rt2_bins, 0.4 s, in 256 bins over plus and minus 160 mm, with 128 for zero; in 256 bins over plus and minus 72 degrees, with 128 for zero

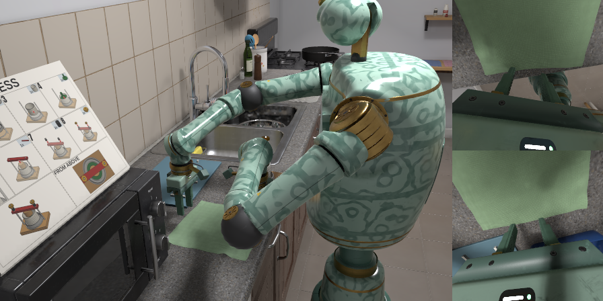R 516 16 47, 0 0 -100, 20 98 0, 45. L 289 76 55, 1 0 -100, -51 -86 -1, 50. Base. Camera 128 1126 726, 20 -90 -39, -98 -21 -4

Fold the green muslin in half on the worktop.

0 128 128 128 128 128 128 150 126 124 122 127 128 152 148 128 128 128
